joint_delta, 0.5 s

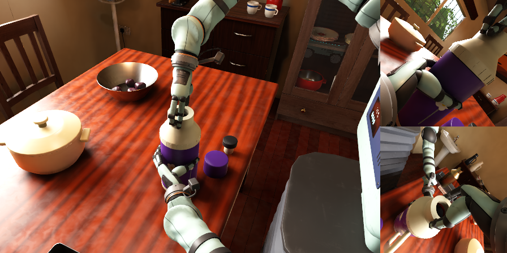R joints 113 49 -132 97 -13 38 74, 449 -113 257, 1 0 -100, -11 99 0, 60, tips 12 2 105, 18 76 108, 3 73 105. L joints 19 3 -35 66 146 -27 -31, 447 -104 128, -4 -100 3, -100 4 0, 81, tips 13 11 103, 18 -99 98, 4 -99 101. Torso joints 329. Base. Camera 227 407 674, 28 -73 -63, -92 -38 4

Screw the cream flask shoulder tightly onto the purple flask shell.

R585496420687797020870485t504546488i499478500m500485497 L500499500499499501500500t500457499i499525506m500520503 B500500500
